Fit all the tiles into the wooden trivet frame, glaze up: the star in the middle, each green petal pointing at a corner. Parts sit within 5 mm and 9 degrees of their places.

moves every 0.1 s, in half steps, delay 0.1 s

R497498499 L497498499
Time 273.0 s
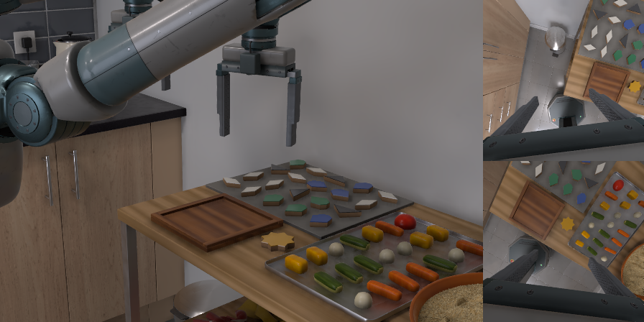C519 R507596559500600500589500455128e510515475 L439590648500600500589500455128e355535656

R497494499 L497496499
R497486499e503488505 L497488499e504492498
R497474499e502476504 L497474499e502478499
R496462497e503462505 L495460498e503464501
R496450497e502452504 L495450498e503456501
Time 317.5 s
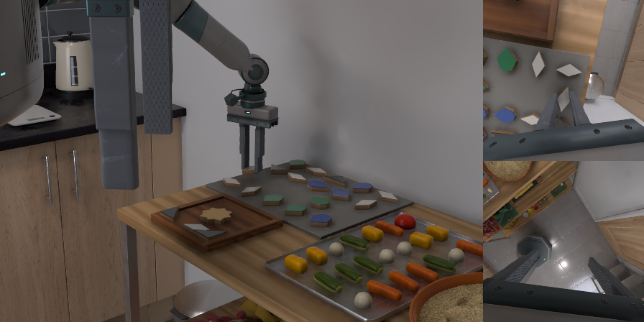C519 R480546377500600500493500400128e403464341 L506651672500600500414500552029e442532655

L436484380499444498500
L429494363497436499500
L425498356497434499500
L424500354498432501500
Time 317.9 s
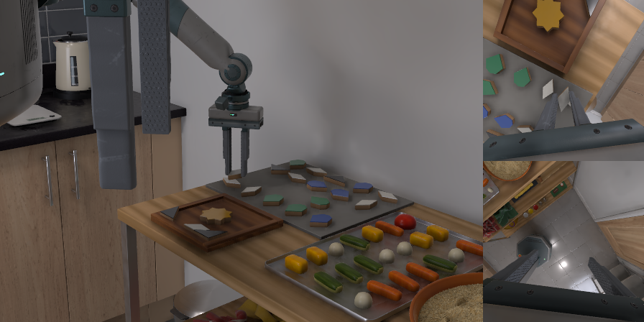C519 R479546377500600500493500400128e403464341 L495648651501600501402501520029e430526658

L423500355498432501500
L424500357498432501500
L423502360498432501500
L426506362498434501500
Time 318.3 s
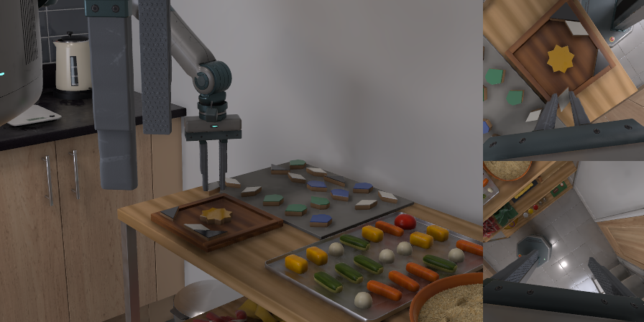C519 R479546377500600500493500400128e403464341 L481648626501600501402501479029e426525659

L428508366498436501500e540520492
L437510381498442501500
L452508408498454501500
L467506440498470501500
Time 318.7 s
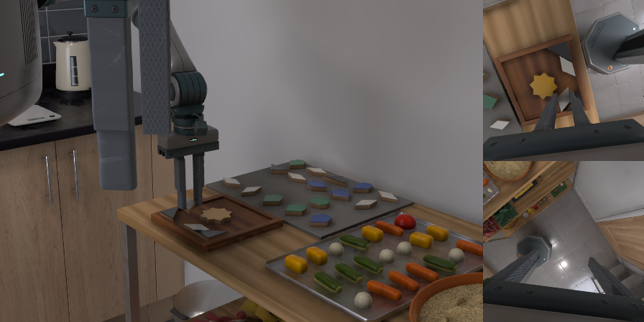C519 R479546377500600500493500400128e403465341 L470650603501600501417501444029e431529658

L481504469498484501500
hold
hold
hold
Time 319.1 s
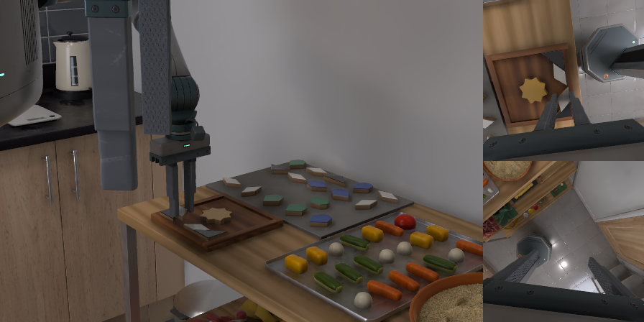C519 R479546377500600500493500400128e403465341 L466651597500600500423500436029e435531657

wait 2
L499502503
L498508505
L497516504500498500500
L498520501
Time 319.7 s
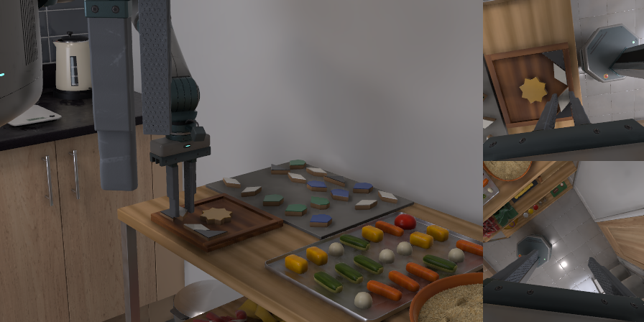C519 R479546377500600500493500400128e403465341 L467651598500600500423500436029e435531657

L498520501
L498514501
L498508501
L498504501
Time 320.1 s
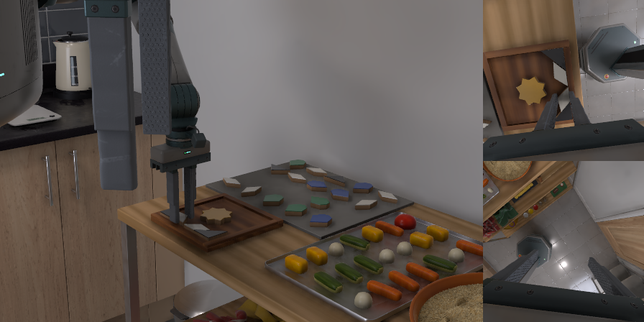C519 R479546377500600500493500400128e403465341 L467655598500600500424500436029e437533656

hold
hold
hold
L499498498499500498510
L499498498499500498505
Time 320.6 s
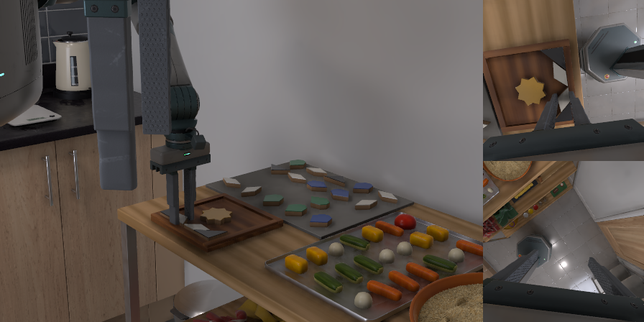C519 R479546377500600500493500400128e403465341 L466656598500600500424500436029e437533656

hold
hold
hold
hold
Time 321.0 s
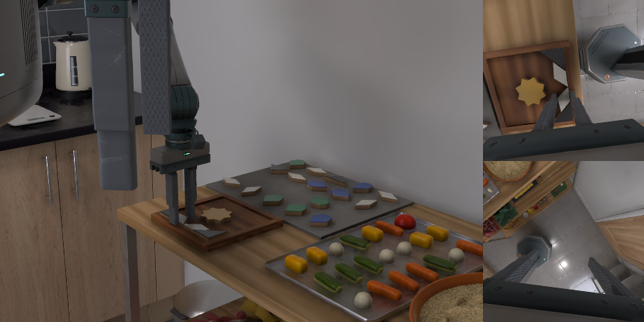C519 R479546377500600500493500400128e403465341 L467656598501600500423500436034e437533656

L498490501
L498476501
L514462502500492500500
L541456503500476500500
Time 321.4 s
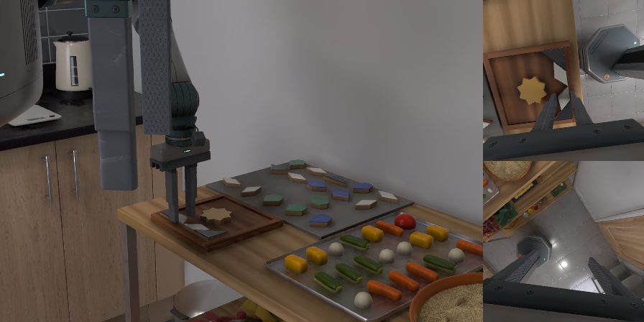C519 R480546377500600500493500400128e403465341 L467653598501600500424500435034e436533656

L580464506500456500500
L619478508500436500500
L642492510498424501522
L654496511498418501500e587510468
